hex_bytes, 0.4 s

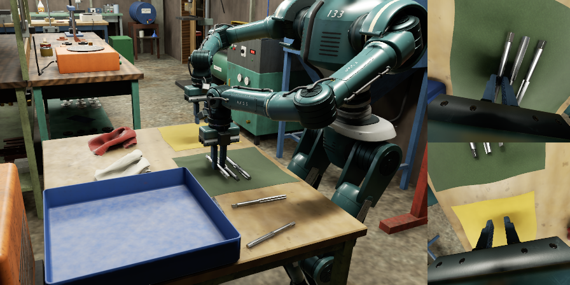R -35 427 1283, 1 100 1, -92 1 -40, 24. L 22 491 1054, 0 100 0, 92 0 39, 14. Base. Camera 518, 1 37 93, 100 -2 0

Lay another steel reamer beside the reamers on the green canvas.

800800800800800800C8C8007FF859800800800FFF800800800
